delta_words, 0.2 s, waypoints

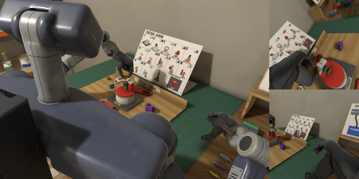R 279 507 536, -35 80 49, 44 -33 84, 68, tips 15 5 124, 24 89 125, 6 88 125, -10 40 66, -22 39 59. L -32 512 913, -1 100 -1, -97 -1 -23, 4, tips 16 -34 124, 15 -64 125, 6 -44 63, -10 -42 57, -22 -41 52. Base. Camera 657, 2 55 84, 100 -3 0

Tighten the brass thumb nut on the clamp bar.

R right 0 tipaway 0 open 1t499499500i500500500m500500500r500500500l500500499 L right 1 up 1 near 1 cw 1 tipleft 1 close 4t500499500i500500499m500499500r500500500l500499500 B500500500
